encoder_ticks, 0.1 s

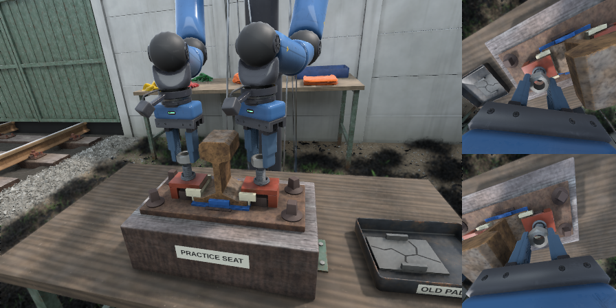R joints -16 27 73 0 -100 -160, 576 -74 250, 0 0 -100, -8 -100 0, 36. L joints -13 25 76 0 -101 159, 573 102 252, 0 0 -100, -55 -83 0, 36. Torso joints 819. Base. Camera 1072 192 486, -87 -27 -40, -27 96 -7
1867,2351,2882,2050,911,232,36,1900,2332,2916,2047,896,3861,36,819,0,0,2048

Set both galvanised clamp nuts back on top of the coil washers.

1867,2352,2882,2051,910,232,0,1900,2332,2916,2047,896,3861,26,820,0,0,2048
